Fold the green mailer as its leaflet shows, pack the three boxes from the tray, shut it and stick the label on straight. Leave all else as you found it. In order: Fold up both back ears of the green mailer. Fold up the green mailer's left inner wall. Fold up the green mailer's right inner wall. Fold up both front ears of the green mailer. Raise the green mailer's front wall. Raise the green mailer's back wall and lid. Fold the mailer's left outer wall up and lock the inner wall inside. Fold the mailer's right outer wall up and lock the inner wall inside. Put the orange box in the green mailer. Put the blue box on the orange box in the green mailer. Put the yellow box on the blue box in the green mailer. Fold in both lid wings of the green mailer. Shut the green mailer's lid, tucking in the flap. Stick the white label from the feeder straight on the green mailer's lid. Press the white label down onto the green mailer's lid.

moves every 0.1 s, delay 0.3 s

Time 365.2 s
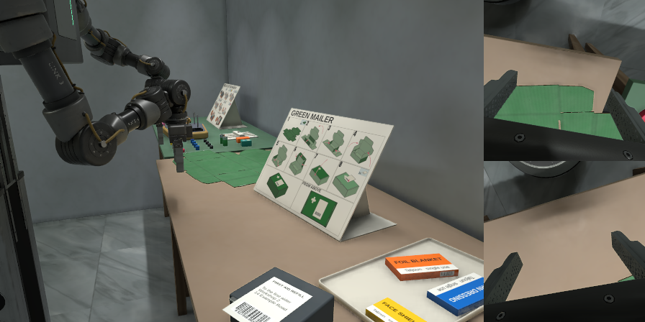C515 R452578516500600500477500597110e413546453 L415582626500600500477500597110e362489644

hold
Re504500498
Re510499496
Re514497495
Re515496495
Re515496496
Re515496497
Re514496498
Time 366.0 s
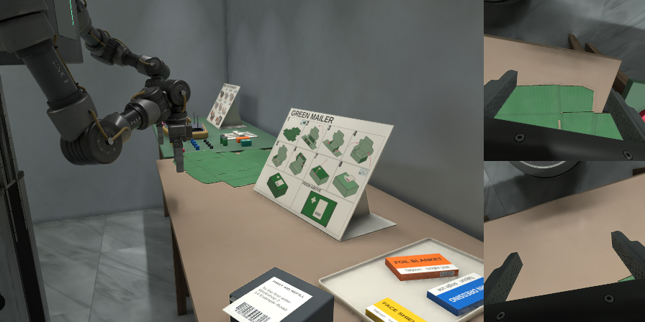C515 R452578517500600500477500597110e418545451 L415582626500600500477500597110e362489644

hold
hold
hold
hold
B494500507
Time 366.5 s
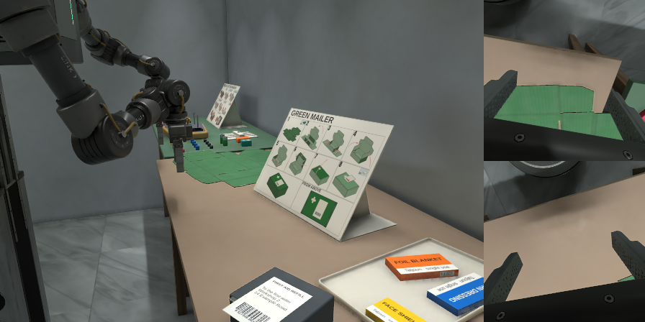C515 R452578516500600500477500597110e423543451 L415582626500600500477500597110e362489644

B483500521
L497499500 B469499539
B458498553
R493497500 B450497562
L496499499 B444497568
L499499498 B443496569
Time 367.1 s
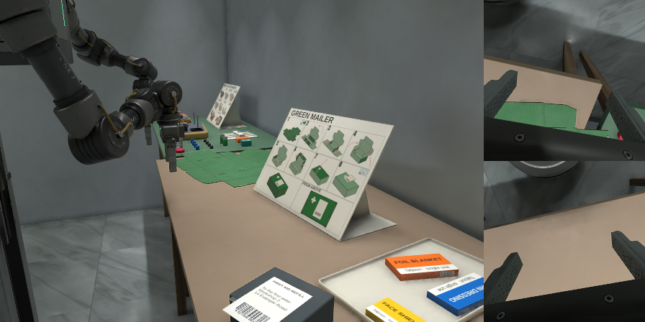C515 R438579523499600500468500595110e415543454 L390582628499600500467500595110e335489641

B445496568
B450497561
B457498550
B467498539
L503500500 B481499524
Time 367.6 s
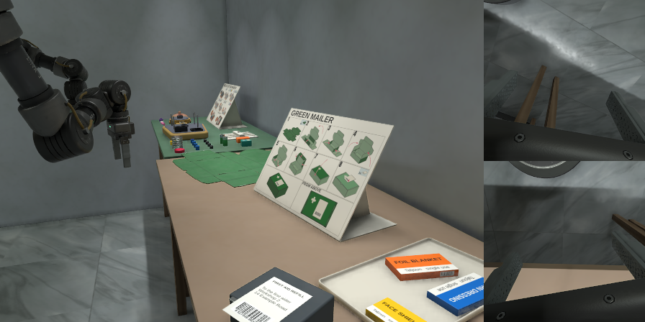C515 R398578531500600500445500583110e395543459 L324582620500600500445500583110e269489619

B494499509
R506502501 L507501502 B505499509
B514500521
R501501501 L500501502 B522500538
B528501551
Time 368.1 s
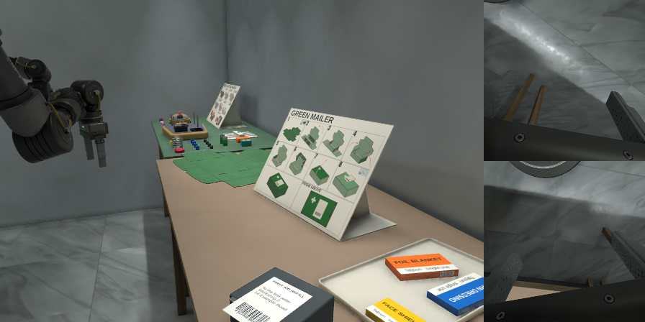C515 R386578532500600500438500578110e388543460 L306582615500600500438500578110e250489609

R497499501 B534502561
R499500502 L499501500 B539502568
B543503573
B545503577
B546503578
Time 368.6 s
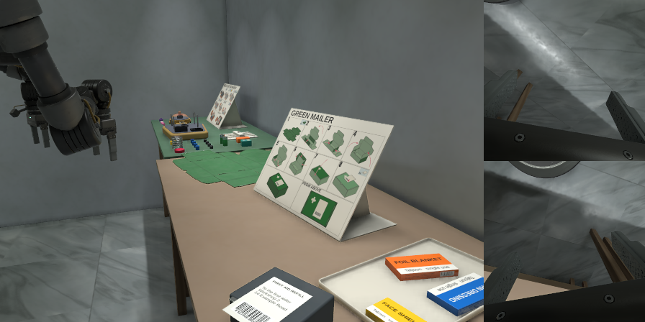C515 R384578555500600500425500566110e400543485 L289582622500600500424500566110e237489606

B544503574
B541503571
B537503564
B532502554
B526501541
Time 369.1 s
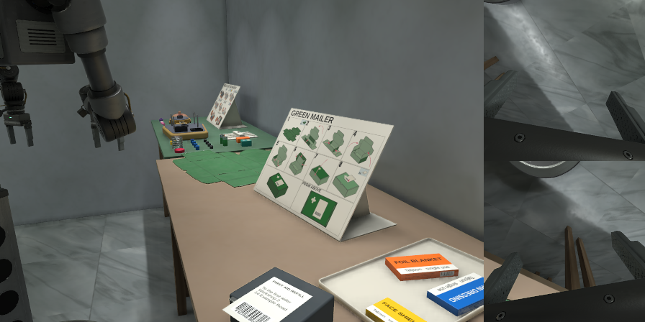C515 R374579588500600500409500542110e408543524 L265582626500600500409500542110e218489596

L501499500 B518501528
R501499498 B510501517
L501499499 B504501502
R501499498 B505501487
B512500474
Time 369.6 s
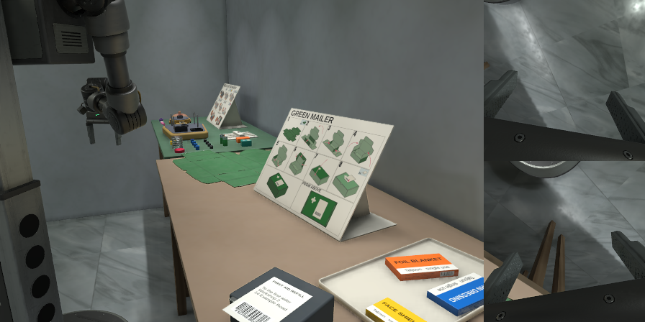C515 R365579604500600500404500529110e408543545 L251583626500600500404500529110e209489589

L502500502 B519500462
R503502503 L503501505 B526499451
L503501504 B531499441
B534498433
B537498428
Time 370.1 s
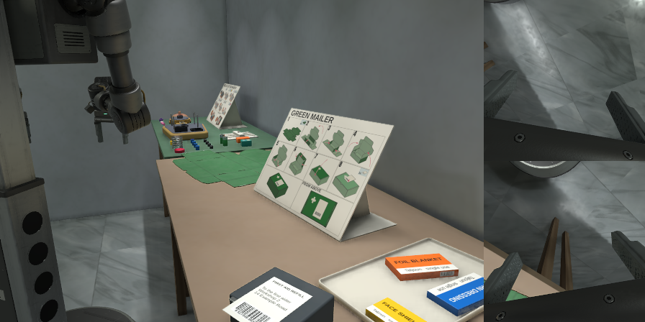C515 R378578607500600500408500539110e414543546 L267582642500600500408500539110e221489610

R501499498 B540498423
L502499500 B541497423
L502500501 B540497422
B539497424
B536498431
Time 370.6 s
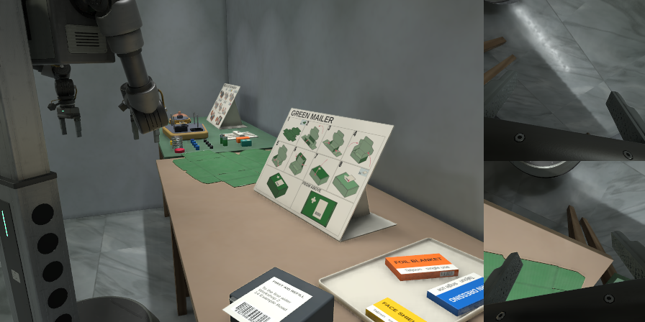C515 R411578613500600500421500562110e430544544 L313582676500600500421500562110e261490657

B532498438
B527498447
L498500499 B522499458
B517499471
R498499500 B509499484
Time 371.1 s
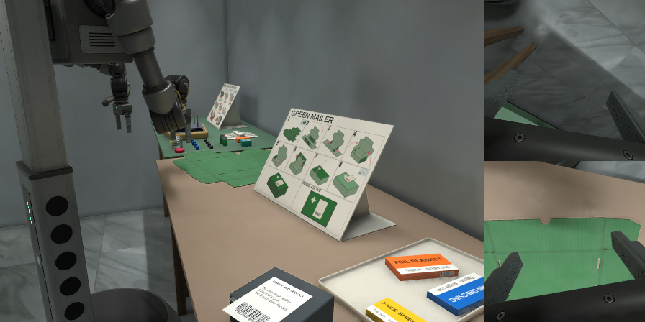C515 R442579610500600500439500579110e443544538 L364582695500600500439500579110e308490690

R497499500 L497499499
hold
hold
hold
hold
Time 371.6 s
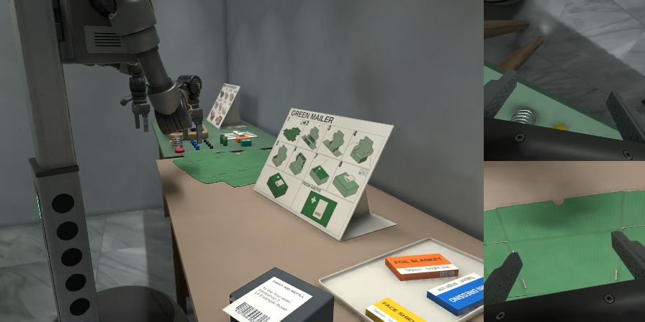C515 R449578609500600500444500583110e446543537 L375582698500600500444500583110e320489696

B500500500
R502500501500499499500
R506498504502497496500
R514497509504493492500
R525495516506489488500
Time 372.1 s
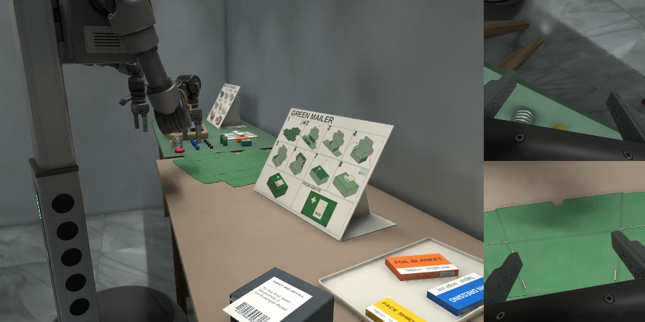C515 R450579609500600500443500582110e446543537 L375582698500600500444500583110e319489696

R533492522508485484500
R539487529509481479500
R541482535510477475500
R541476541511472473500
R538471544510467471500
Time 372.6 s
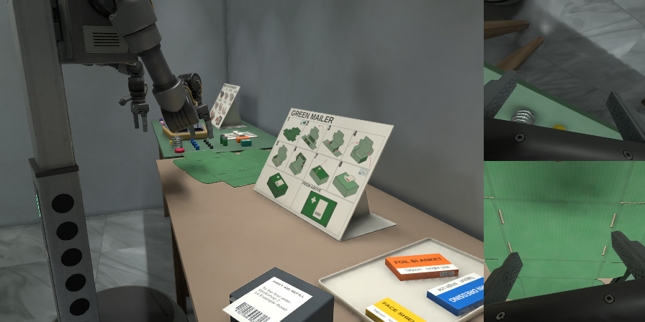C515 R464575619524596514427508568110e455540538 L375582698500600500444500583110e319489696

R532466548510463469500
R522465549508459468500e542474500
R511467547505455466500e546468500
R501475540500451466500e545463501
R494486530495448466500e544458502
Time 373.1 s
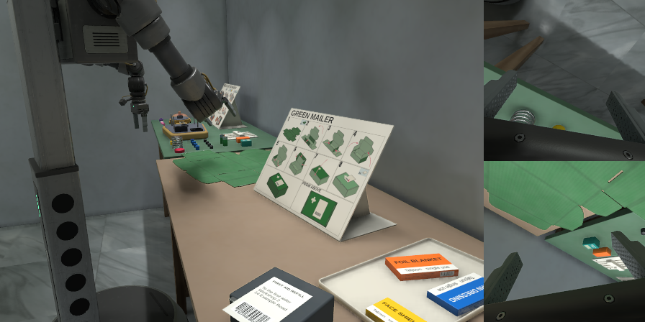C515 R481559644549568555414547519110e474530539 L375582698500600500444500583110e319489696

R492500515489448468500e543452502
R497514497483450471500e540448502
R508523478477454475500e536445502
R521526461473459479500e531444501
R533524447471464483500e527443499
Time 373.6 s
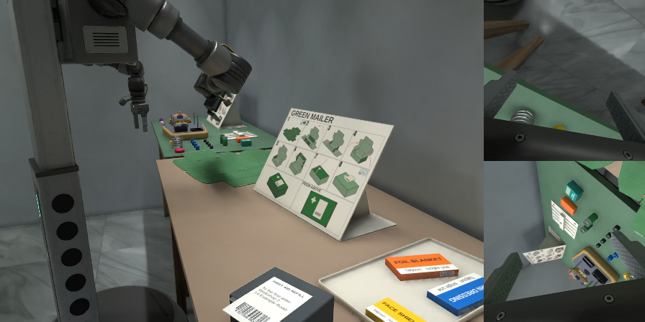C515 R480555656518556581472582449110e497507541 L375582698500600500444500583110e319489696

R542518437471471487500e522446496
R547508431471478491500e517449497
R548498430472484494500e513452496
R545491433474489496500e509458497
R538486439477493498500e506463496
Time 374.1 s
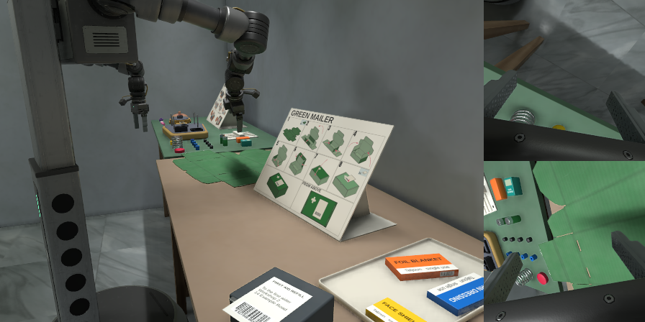C515 R498565628498588548535545418110e510478539 L375582698500600500444500583110e319489696

R531484448481496500500
R523485460486498500500
R516487471490499500500
R509492484494499500500
R503497494
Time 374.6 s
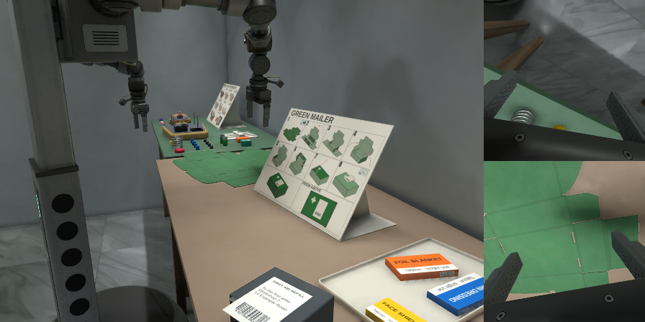C515 R517558598497599512547512412110e514461536 L375582698500600500444500583110e319489696

R500500498499500500500
hold
R500500500
L503499499500502500495
L516496496500515500500
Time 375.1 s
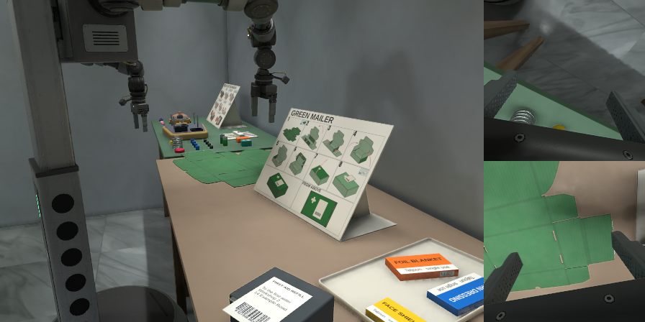C515 R519556594497600507547508412110e514459535 L375582698500600500444500583110e319489696

L531492492499529499490e526507507
L540490490499535499500e535501511
L541489489499536499495e539495512
L540489489499536499500e540491511
L539490490499536499495e541491509
L540490490500536499500e543488508
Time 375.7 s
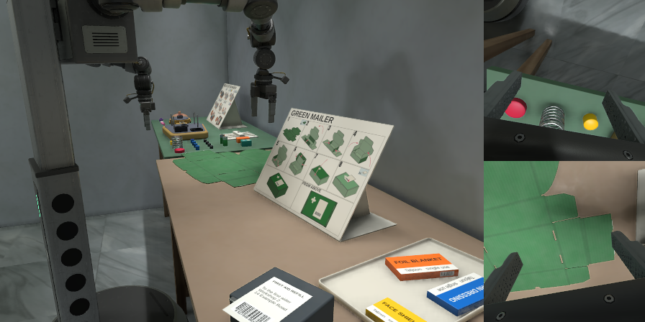C515 R519556594497600507547508412110e514459535 L388579695501600499483501598095e333490700

L539490490500535498495e542484507
Re499497502 L540489490499536498500e542482505
L539489489499536498495e541484502
L539490489500535498500e541486499
L539490490500535498495e540487497
